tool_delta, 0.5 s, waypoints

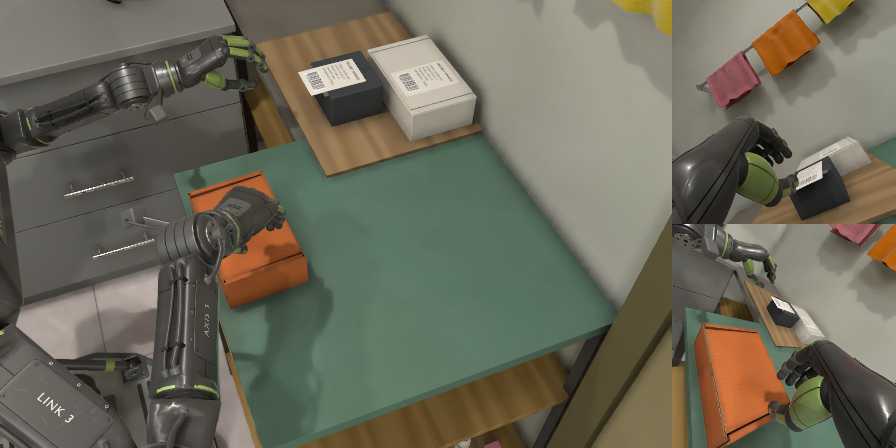R -145 828 672, 8 97 24, 35 -25 90, 29, tips 15 25 124, 21 70 126, 4 69 125, -12 70 122, -27 72 109. L -158 816 1036, 81 55 23, -49 83 -25, 22, tips 15 -28 124, 21 -65 125, 4 -66 125, -12 -66 121, -28 -68 109. Base. Camera 1728, -1 77 64, 100 1 0

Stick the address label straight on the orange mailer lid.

R500500500500500500501t500500500i500500500m500500500r500500500l500500500 L481485528516491506501t500500500i500500500m500500500r500500500l500499500
